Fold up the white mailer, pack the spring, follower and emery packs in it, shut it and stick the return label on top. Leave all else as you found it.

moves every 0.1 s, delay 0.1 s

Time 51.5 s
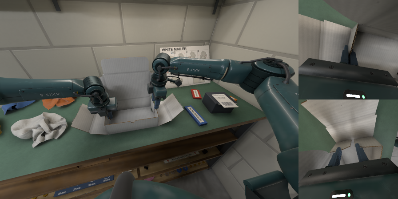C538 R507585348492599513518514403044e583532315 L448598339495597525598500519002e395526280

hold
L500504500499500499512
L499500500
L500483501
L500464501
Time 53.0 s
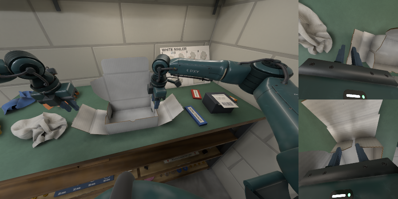C538 R507586349492599514519515403044e583533315 L414577330498597525598497519020e375523253

L498518500
hold
hold
hold
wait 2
L501500502
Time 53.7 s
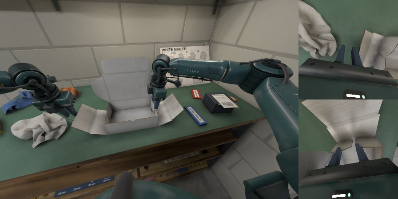C538 R507586349492599514519515403044e583533315 L411584329496597524598500519020e374526253

hold
hold
hold
L507495502501500499500
L516488504503500497512
L524481506504500492500
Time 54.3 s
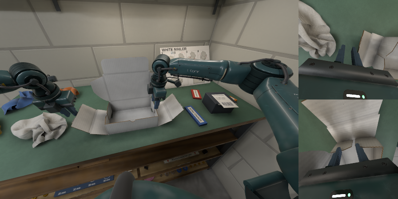C538 R507586349492599514519515403044e583533315 L412584330496597524598499519020e374526254

L530479507505500488524
L537481508506499486500
L540486507506499486519
L534493506507499487500e501501502
L525499505506499488516
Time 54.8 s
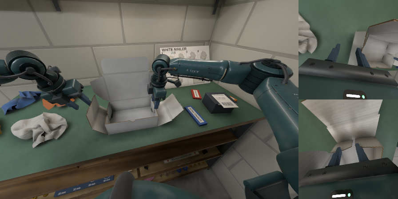C538 R507586349492599514519515403044e583533315 L429573333516593534595477519053e376525255

L518503504504500490500
L517505504503500490500
L521508504503500488500
L524511505503500485500
L525514505502501485500
